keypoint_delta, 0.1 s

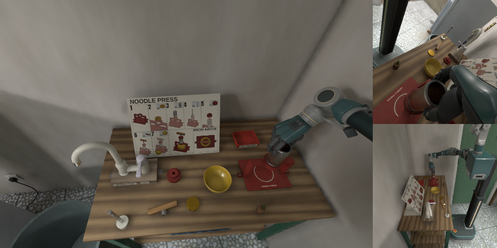R 354 540 351, 0 100 0, -95 0 -32, 51, tips 14 12 124, 24 79 125, 6 77 125, -10 40 66, -22 39 59. Base. Camera 1543, 0 75 66, 100 0 0

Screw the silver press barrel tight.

R503500501484500467513500533t503525496i499488498m500489497r500500497l501500497 B500500500
